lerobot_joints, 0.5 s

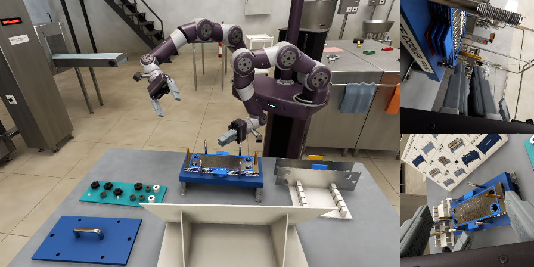R joints 11 32 31 56 -118 -72 -60, 594 -104 298, 21 82 -54, 46 -57 -68, 93. L joints -40 57 26 122 38 -103 -71, 445 38 131, 99 -5 -13, 13 6 99, 9. Torso joints 746. Base. Camera 1003 587 651, -54 -66 -52, -76 65 -4
{"right_j1.pos": 11.0, "right_j2.pos": 32.2, "right_j3.pos": 31.1, "right_j4.pos": 56.4, "right_j5.pos": -117.8, "right_j6.pos": -71.7, "right_j7.pos": -60.3, "right_grip.pos": 99, "left_j1.pos": -40.2, "left_j2.pos": 57.2, "left_j3.pos": 26.0, "left_j4.pos": 121.9, "left_j5.pos": 37.8, "left_j6.pos": -102.8, "left_j7.pos": -71.1, "left_grip.pos": 10, "t1.pos": 745.9, "forward.pos": 0.0, "left.pos": 0.0, "turn_left.pos": 0.0}

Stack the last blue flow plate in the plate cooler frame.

{"right_j1.pos": 11.0, "right_j2.pos": 32.9, "right_j3.pos": 28.2, "right_j4.pos": 58.7, "right_j5.pos": -117.7, "right_j6.pos": -71.6, "right_j7.pos": -60.4, "right_grip.pos": 100, "left_j1.pos": -12.5, "left_j2.pos": 40.0, "left_j3.pos": 32.6, "left_j4.pos": 134.5, "left_j5.pos": -16.7, "left_j6.pos": -107.5, "left_j7.pos": -98.5, "left_grip.pos": 15, "t1.pos": 741.2, "forward.pos": 0.0, "left.pos": 0.1, "turn_left.pos": 0.0}
